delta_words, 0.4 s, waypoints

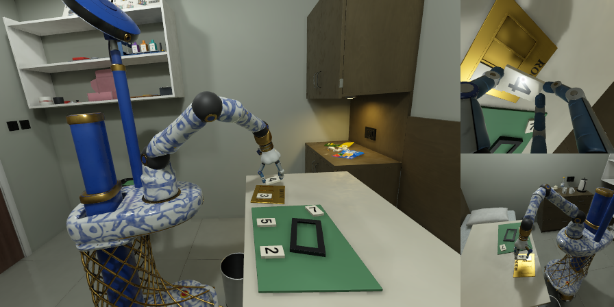R 197 368 974, 31 94 13, 95 -30 -10, 51, tips 0 -67 145, 13 12 147, -11 12 147. Base. Camera 462, -2 24 97, 100 8 0

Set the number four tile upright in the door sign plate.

R left 10 down 38 away 58 tipaway 9 cw 8 tipleft 19 close 15t500515501i500492498m500492499 B500500500
